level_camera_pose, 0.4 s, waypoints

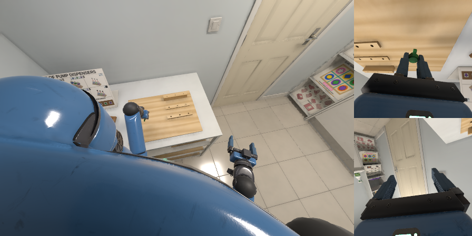R 331 593 184, 34 34 87, -93 0 37, 94. L -218 700 395, 3 94 34, -100 0 7, 24. Base. Camera 817, 0 88 48, 100 0 0
R583648296534534587407500537094 L445675349503594534400500507024 B500500500

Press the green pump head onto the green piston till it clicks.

L411664356503594534400500507000
